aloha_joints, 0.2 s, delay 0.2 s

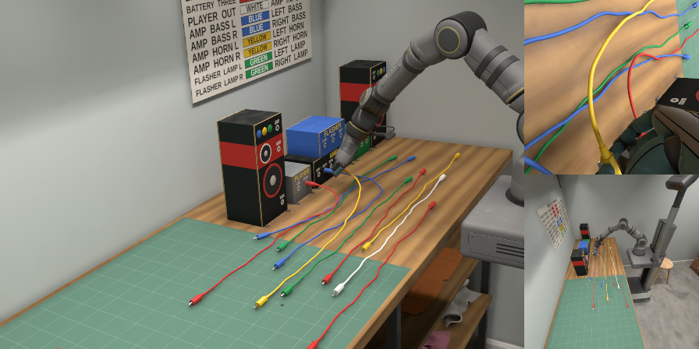R joints 11 44 -7 90 -128 -32 24, 593 -103 54, 50 -39 -77, 11 91 -39, 1, tips 15 30 90, 15 51 92, 6 38 53. Torso joints 547. Base. Camera -164 1314 664, 54 -76 -35, -83 -56 -7
[0.191, 0.766, -0.116, 1.563, -2.231, -0.567, 0.412, 0.02, 0.015, 0.030, 0.090, 0.015, 0.051, 0.092, 0.006, 0.038, 0.053, 0.547, 0.000, 0.000, 0.000]

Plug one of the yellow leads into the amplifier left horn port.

[0.078, 0.936, -0.230, 1.316, -2.400, -0.688, 0.553, 0.01, 0.015, 0.034, 0.088, 0.015, 0.048, 0.091, 0.006, 0.038, 0.054, 0.547, 0.000, 0.000, 0.000]
